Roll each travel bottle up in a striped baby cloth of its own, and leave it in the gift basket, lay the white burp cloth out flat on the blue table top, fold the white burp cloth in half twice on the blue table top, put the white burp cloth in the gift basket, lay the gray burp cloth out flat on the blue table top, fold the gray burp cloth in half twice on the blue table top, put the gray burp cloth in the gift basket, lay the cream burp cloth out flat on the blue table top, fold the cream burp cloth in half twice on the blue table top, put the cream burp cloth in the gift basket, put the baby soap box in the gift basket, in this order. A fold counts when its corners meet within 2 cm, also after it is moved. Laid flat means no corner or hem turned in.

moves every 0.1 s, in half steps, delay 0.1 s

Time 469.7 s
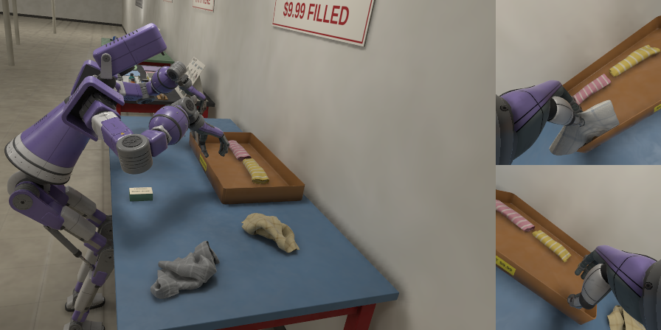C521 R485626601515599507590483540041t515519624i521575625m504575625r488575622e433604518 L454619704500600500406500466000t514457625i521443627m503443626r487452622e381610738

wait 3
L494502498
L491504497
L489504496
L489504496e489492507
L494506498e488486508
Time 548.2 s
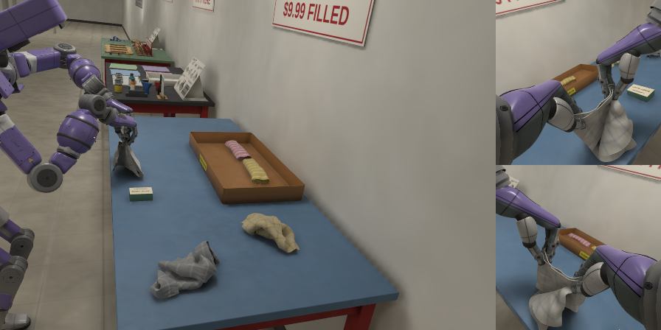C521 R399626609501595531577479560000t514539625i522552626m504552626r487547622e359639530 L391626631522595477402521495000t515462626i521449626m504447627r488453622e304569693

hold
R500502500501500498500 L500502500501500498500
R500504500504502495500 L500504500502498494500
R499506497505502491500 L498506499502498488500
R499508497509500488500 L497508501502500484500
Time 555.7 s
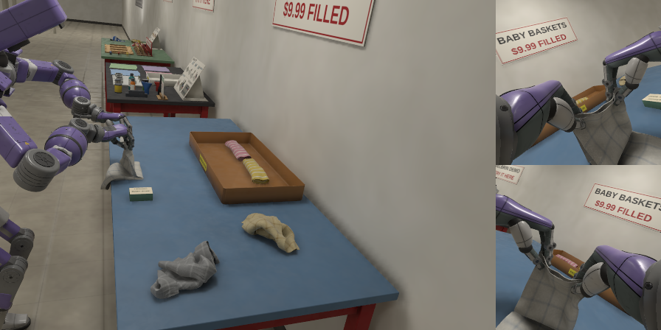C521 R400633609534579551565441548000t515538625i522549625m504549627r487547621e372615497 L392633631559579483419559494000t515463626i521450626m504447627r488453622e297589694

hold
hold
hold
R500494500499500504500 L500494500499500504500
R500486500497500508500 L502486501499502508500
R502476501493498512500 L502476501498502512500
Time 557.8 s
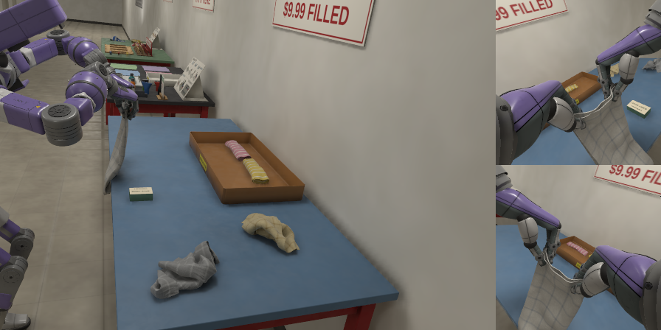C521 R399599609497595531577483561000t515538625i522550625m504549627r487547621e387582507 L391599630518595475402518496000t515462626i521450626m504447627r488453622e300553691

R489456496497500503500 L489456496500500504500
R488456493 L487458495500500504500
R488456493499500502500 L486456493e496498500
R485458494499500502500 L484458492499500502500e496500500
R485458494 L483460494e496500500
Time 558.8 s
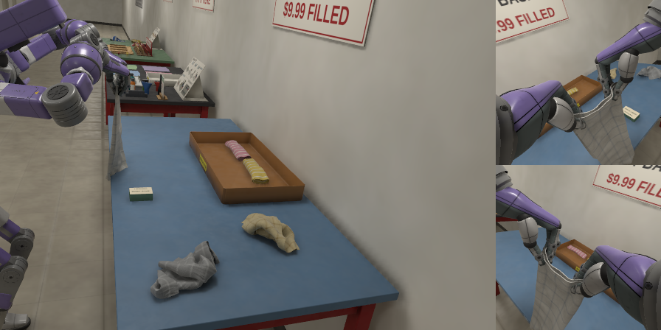C521 R390577606495595529578485561000t515538625i522550625m504549627r487547621e388569510 L382577627515596475401515496000t515462626i521450626m504447627r488453622e297549691

R478468490503500499500 L477470492501500498500
R482474491503500499500 L481474493500500496500
R486480493501500498500 L486480493e497506503
R489486496501500498500 L489486496e503510503
L494494498
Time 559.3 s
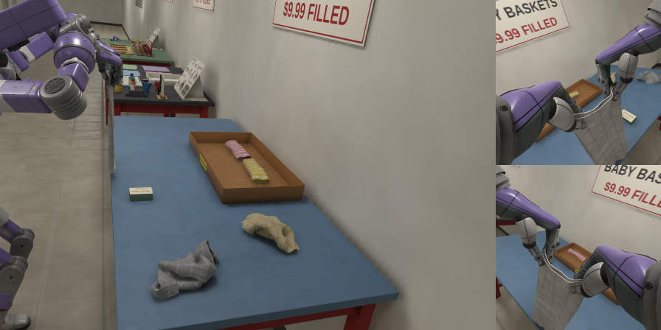C521 R385569603497595531577483561000t515538625i522550625m504549627r487547621e387565510 L377569625518595475402517496000t515462626i521450626m504447627r488453622e296550691

R500498500
hold
R500500500
hold
hold
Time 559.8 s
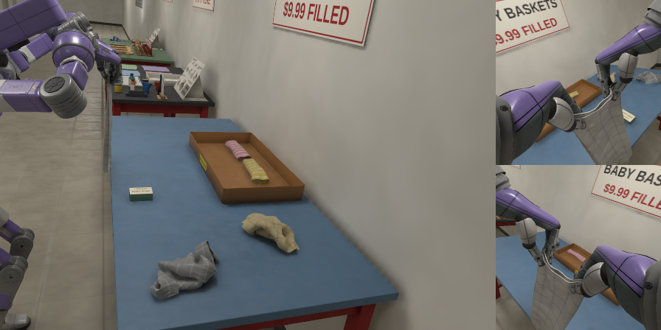C521 R385569603497595531577483561000t515538625i522550625m504549627r487547621e387565510 L377569625518595475402517496000t515462626i521450626m504447627r488453622e296550691

hold
hold
hold
hold
hold
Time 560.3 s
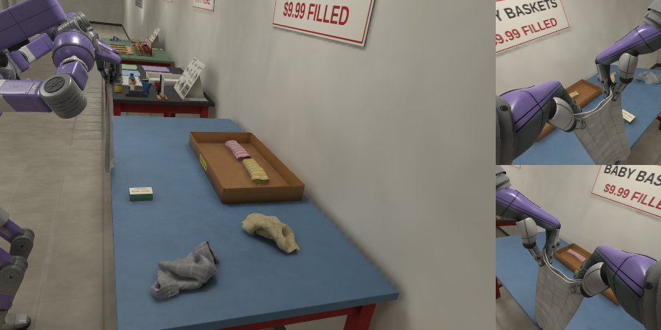C521 R385569603497595531577483561000t515538625i522550625m504549627r487547621e387565510 L377569625518595475402517496000t515462626i521450626m504447627r488453622e296550691

hold
hold
hold
hold
hold
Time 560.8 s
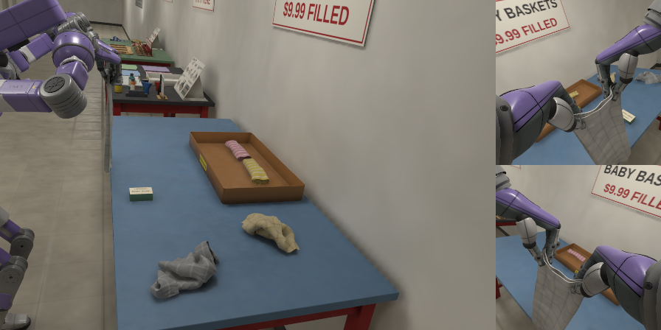C521 R385569603497595531577483561000t515538625i522550625m504549627r487547621e387565510 L377569625518595475402517496000t515462626i521450626m504447627r488453622e296550691

hold
hold
hold
hold
hold
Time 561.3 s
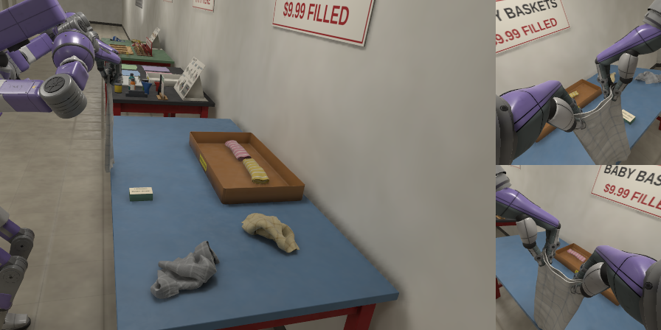C521 R385569603497595531577483561000t515538625i522550625m504549627r487547621e387565510 L377569625518595475402517496000t515462626i521450626m504447627r488453622e296550691

hold
hold
hold
hold
hold
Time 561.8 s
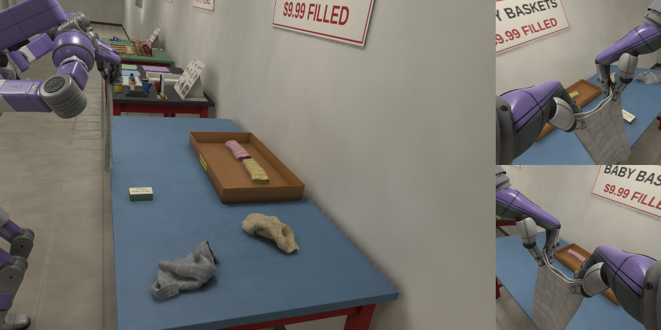C521 R385569603497595531577483561000t515538625i522550625m504549627r487547621e387565510 L377569625518595475402517496000t515462626i521450626m504447627r488453622e296550691

hold
hold
hold
hold
R500500500497500501500 L500500500501500503500
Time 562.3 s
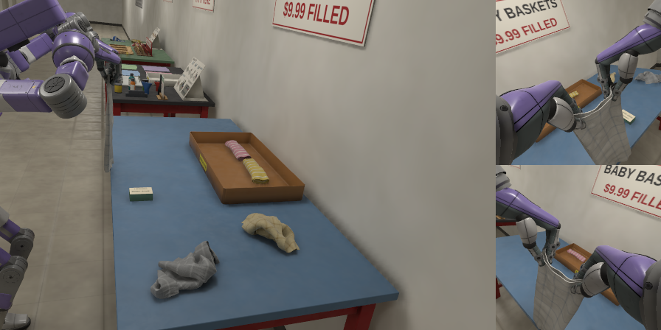C521 R385569603497595531577483561000t515538625i522550625m504549627r487547621e387565510 L377569625518595475402517496000t515462626i521450626m504447627r488453622e296550691

R498500499496500505500 L498500499500500506500
R496502499493500508500 L496502499500500511500
R496502499491500512500 L497504497499500515500
R492506499488500515500 L495506496499500519500
R491510497487500517500 L491510495499500521500
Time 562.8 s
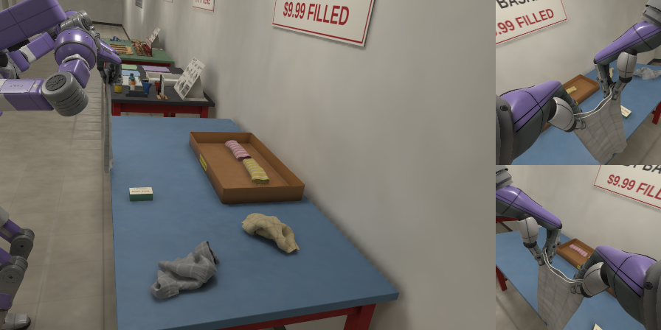C521 R384570603489596524578494562000t515538625i522550625m504549627r487547621e387563512 L376570624507596474400507495000t515462626i521450626m504447627r488453622e299548690

R487516495485500518500 L486514493500502523500
R483520494485500518500 L484520492500502523500
R481526493487500517500 L481526493499500521500
R481532493490500516500e501502498 L481532493499498519500
R487536495492500510500e501506496 L488538493500500513500
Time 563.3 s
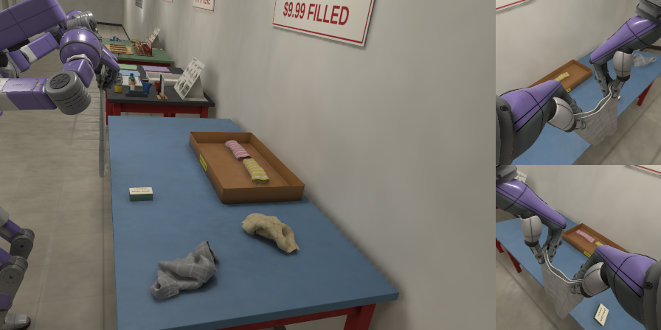C521 R379576601473596513578513561000t515538625i522550625m504549627r487547621e388564515 L371576622489596473401487496000t515462626i521449626m504447627r488453622e303548688

R494538498494500504500e501518496 L495540496500500506500e504510501
R498542499497500503500 L498542499500500504500e500510504
R500542500 L499542502e498510506
R500546500499500502500 L499546502
R502542501 L504540501
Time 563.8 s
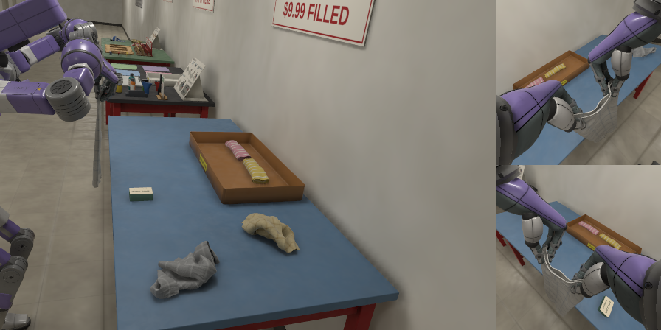C521 R378587600471595510577517561000t515538625i522550625m504549627r487547621e388569513 L370587622485595474401483496000t515462626i521449626m504447627r488453622e303551689

R508542503 L508542503
R513540505501500498500 L515540506
R521534508 L520534509499500497500
R526532510503500499500 L526530512
R530528511 L529528513501500498500
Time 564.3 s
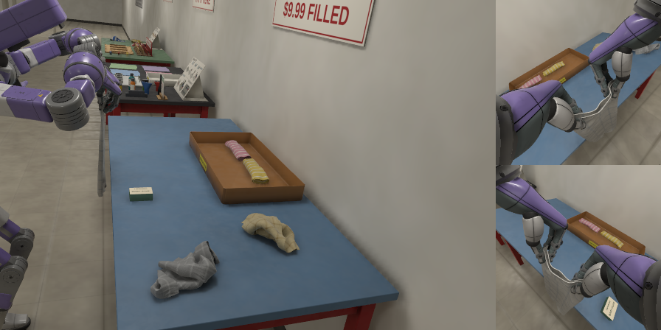C521 R382597602471595511578516561000t515538625i522550625m504549627r487547621e388576512 L374597624486595473401484496000t515462626i521449626m504447627r488453622e305556690

R531522514501500498500 L532524512501500498500
R535518515 L535518515
R537514516501500498500 L537514516
R539512515 L539512516501500498500e515498493
R538512514 L539512516e515498493
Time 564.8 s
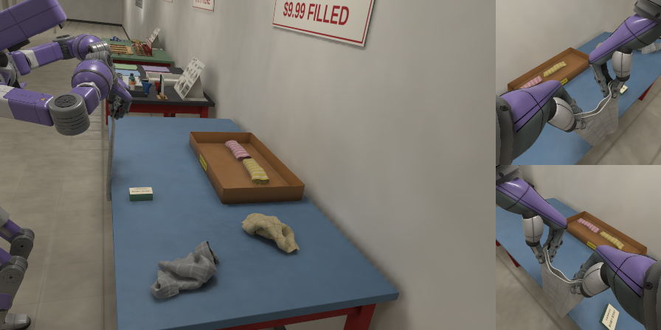C521 R392602606472595511578515561000t515538625i522550625m504549627r487547621e389579514 L384602628487596474401485496000t515462626i521449626m504447627r488453622e309558689

R537512516 L539510516
R539510516501500498500 L537510516
R539510515 L537510516501500498500
R538512514 L537510516
R537514516503500499500 L537514516
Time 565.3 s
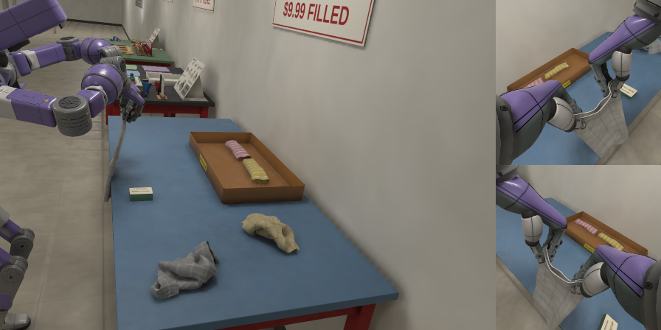C521 R401604610473595512578515561000t515538625i522550625m504549627r487547621e389580518 L393604631487596474401486496000t515462626i521449626m504447627r488453622e314560687

R537516516e501504513 L537514516
R538516514e501500513 L537516516
R536514513501500498500 L537516516501500498500
R535516515 L537516516
R537518516 L537516516
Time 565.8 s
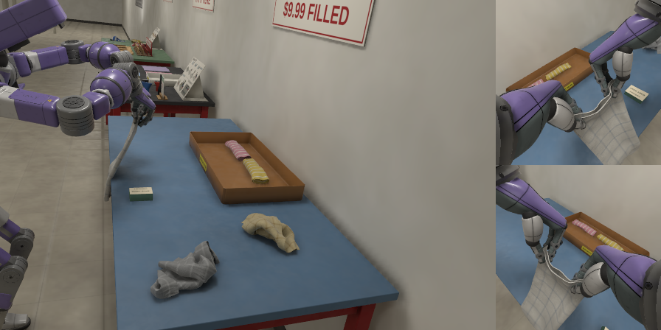C521 R412609615473596513578514561000t515538625i522550625m504549627r487547621e390582522 L404609636488596474401486496000t515462626i521449626m504447627r488453622e319563685

R537518516 L537516516
R536516513 L535518515499498497500
R536518513501500498500 L535518515
R536518513 L535518515501500498500e520504486
R535520515 L536518513
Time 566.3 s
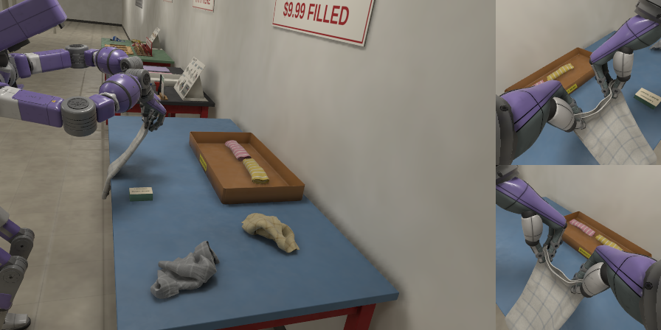C521 R421613618474596513578513562000t515538625i522550625m504549627r487547621e390583528 L413613639489596473401487496000t515462626i521449626m504447627r488453622e325566682

R536520513501500498500 L535520515501500498500
R536524513 L535522515
R534520512503500497500 L533520514501500498500
R529518513 L529520513501500496500
R524516509 L524518511
